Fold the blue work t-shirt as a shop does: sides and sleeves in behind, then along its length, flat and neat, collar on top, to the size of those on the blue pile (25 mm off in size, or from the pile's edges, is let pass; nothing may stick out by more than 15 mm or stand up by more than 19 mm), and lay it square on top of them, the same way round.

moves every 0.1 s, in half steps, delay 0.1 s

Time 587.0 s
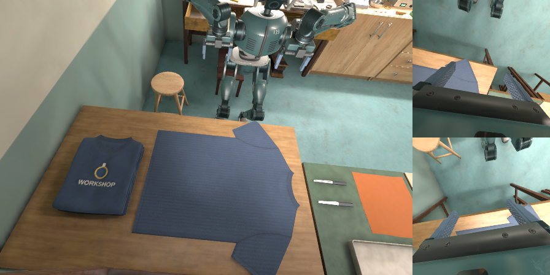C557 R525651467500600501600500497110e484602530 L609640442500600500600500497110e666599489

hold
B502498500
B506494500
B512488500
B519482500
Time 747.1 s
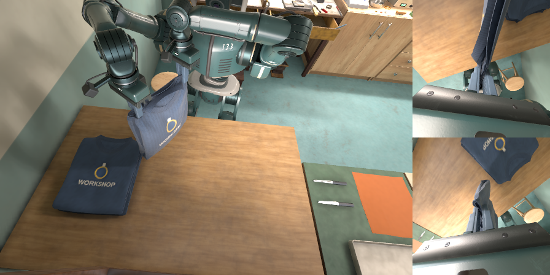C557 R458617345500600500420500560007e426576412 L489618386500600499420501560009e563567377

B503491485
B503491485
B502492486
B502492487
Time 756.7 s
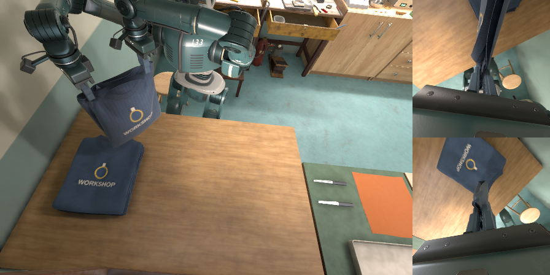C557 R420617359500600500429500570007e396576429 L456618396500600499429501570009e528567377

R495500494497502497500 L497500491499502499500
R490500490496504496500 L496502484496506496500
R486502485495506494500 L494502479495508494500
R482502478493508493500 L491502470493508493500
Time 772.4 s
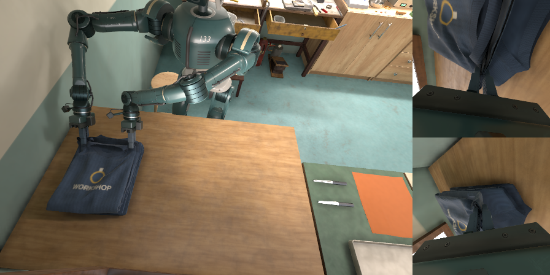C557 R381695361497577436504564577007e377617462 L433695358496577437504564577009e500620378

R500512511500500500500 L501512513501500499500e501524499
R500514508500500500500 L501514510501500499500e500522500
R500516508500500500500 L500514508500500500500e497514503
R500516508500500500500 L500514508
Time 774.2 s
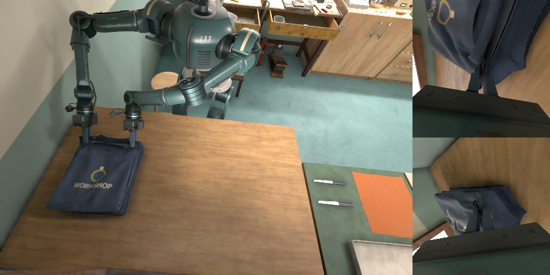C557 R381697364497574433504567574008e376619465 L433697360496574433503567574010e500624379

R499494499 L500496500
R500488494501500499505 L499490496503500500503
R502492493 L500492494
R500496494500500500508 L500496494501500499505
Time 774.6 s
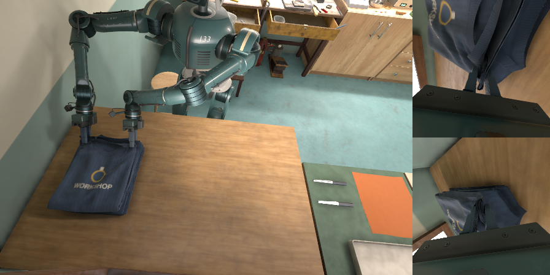C557 R381697364496575434504566575017e376619465 L433697360496575434504566575017e500623379

R499496496 L500496494
R500496497e502492496
hold
hold
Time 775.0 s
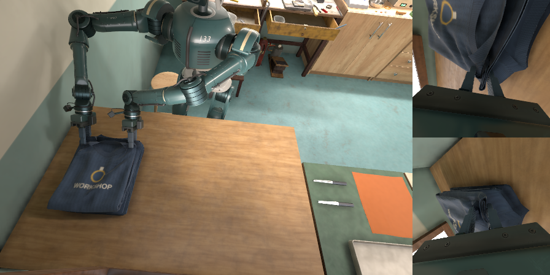C557 R381696363496575434504566575026e376617464 L433696359496576435504565576026e500622378

hold
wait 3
R498500504 L500500506
R500502508 L501500510
R501502513 L501500513
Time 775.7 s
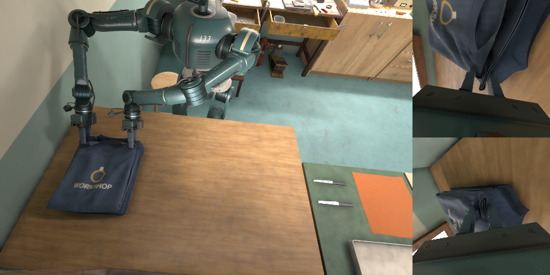C557 R381696363496575434504566575026e376617464 L433696359496576435504565576026e500622378

R501502513 L500500514
R501500513 L500502514
R500500511 L501502513
R500502511 L501502513
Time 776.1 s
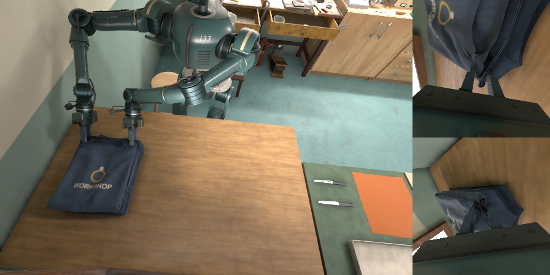C557 R381696366496575434504566575026e376618467 L433696362496576435504565576026e500622379

R502502511 L501502513
R502502511 L501502513
R501500513 L501500513
R501502513 L500500514
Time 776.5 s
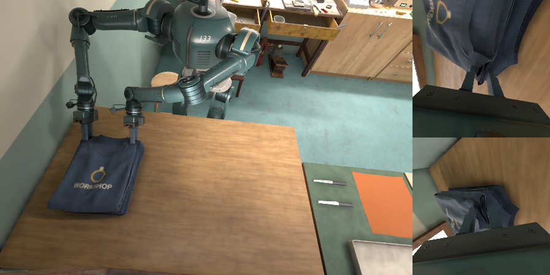C557 R381696368496575434504566575026e375618470 L433696365496576435504565576026e499622379

R500502511 L500502514
hold
R500500503
hold
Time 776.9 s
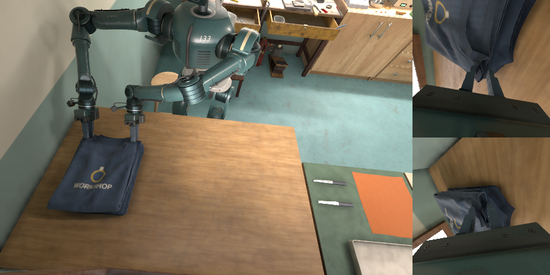C557 R381696370497575434504566575026e375618472 L433696367496576435504565576026e498622380

R500500500
hold
R501500504 L501500504
R501500513 L502500514
R501500518 L502500520
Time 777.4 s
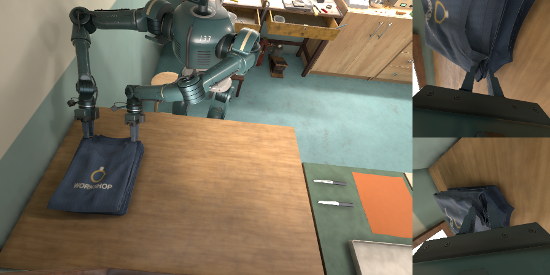C557 R381696371497575434504566575026e375618472 L433696368496576435504565576026e498622380

R499500520 L499498520
R501500518 L501498518
R501500516 L501500516e497510503
R500500514 L501500516e499516501
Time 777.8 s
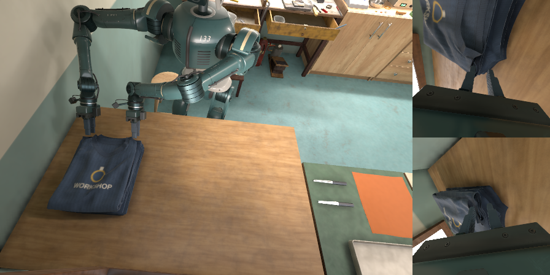C557 R381696375497575434504566575026e374619476 L433696372496576435504565576026e497622381

R500500511 L501500513e500518500
R500496508503500500500 L500496511501500501500e503512497
R500490508507500502500 L500490511505500506500
R501482507508500503500 L500482511507500507500
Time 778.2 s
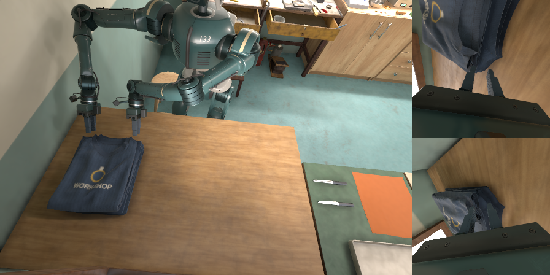C557 R381696378496576435504565576026e374619479 L433696375496576435504565576026e498625381

R501472507510500502500 L498472510510502507500
R500466506510500502500 L498466510510502507500
R501460504510500502500 L497462508510502507500
R501458504510500502500 L497460506510502507500
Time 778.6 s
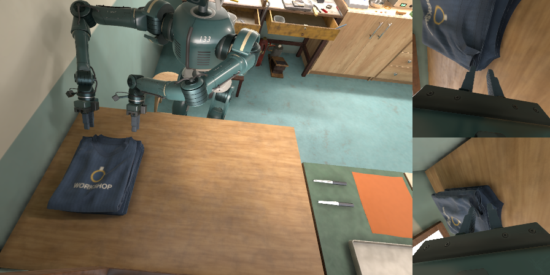C557 R381689379495580441503559580026e374615480 L433689378490580441501559581026e501622378

R500460503510502502500 L497460503510500507500
R499464501510502502500 L497462503510500507500
R499466499510500502500 L496462501510502507500
R497468494508500503500 L497464497510502507500
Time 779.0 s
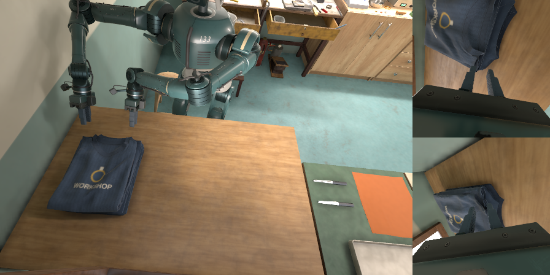C557 R381681380494585447503553585026e374612480 L432681379485584447498553585026e504618375

R499468493508500503500 L496464493508502509500
R497468491510502502500 L495464491510502507500
R496468490510502502500 L495464491510502507500
R496468487510500502500 L495464489510502507500
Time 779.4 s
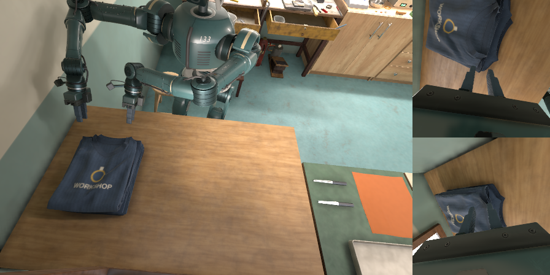C557 R381674378492588453502547588026e375608477 L431673377480586454497547588026e509615371

R498468486510500502500 L495462486510502507500
R496466484510500502500 L495460483508500509500
R494466481510500502500 L494460481510500507500
R494468479510502502500 L492460480510502507500
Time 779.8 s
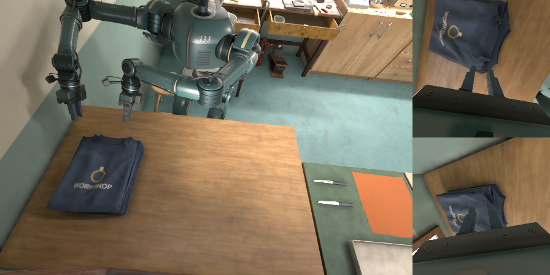C557 R380667375491591459502541591026e376605472 L430665375474588459495541591026e513612369

R495468477510502502500 L492460477510502507500
R495468477510500502500 L492460474508502509500
R494468476511500503500 L494458473510502510500
R495476480 L495468480508502506500
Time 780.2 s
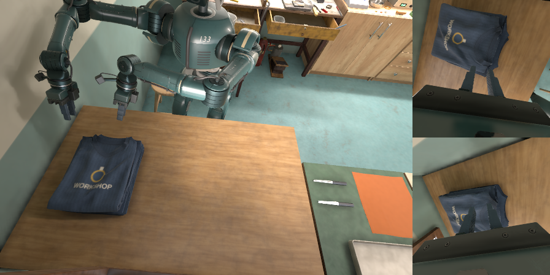C557 R378659370489594467502533594026e379601464 L429655369468589467494533594026e517610367

R498486489 L498484489
R499498499500500500500
R499500501
hold
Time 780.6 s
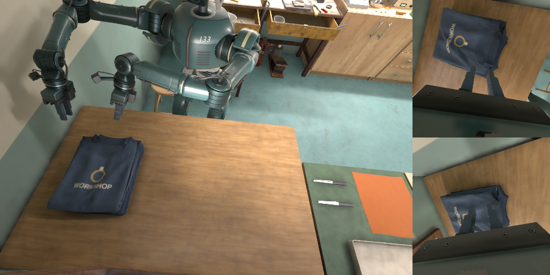C557 R378657368489594469502531595026e381599460 L428652367466589470494530595026e519609366

hold
R504520493504500499480 L503524497503500494480
R507538488507500496500e508506473 L504546493506500489500
R510546485507500496500 L505554487508502485500
R509542486507502496500 L503550489508502485500
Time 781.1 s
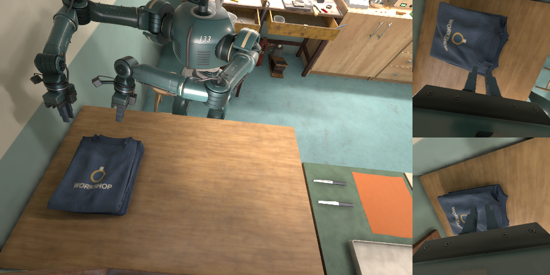C557 R379661367490595472502528596014e382600457 L429657366470591472496528596014e518611366

R510542488507502496500 L504550493508502485500
R507540488506500495500 L504546493506500486500
R506538489506500495500 L504544493506500486500
R506536492507500496500 L504542493506502486500
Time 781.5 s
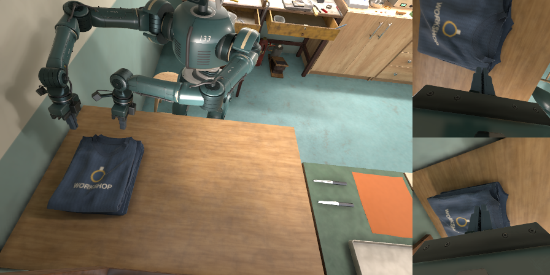C557 R381670364493597477504523597003e383604451 L430668364481595477500523597002e514616368

R506534495507500496500 L503540494508502485500
R506534495507500496500 L502538496507502488500
R503530494504500496500 L500536497505500490500
R503530494503500497500 L502534496502500493500
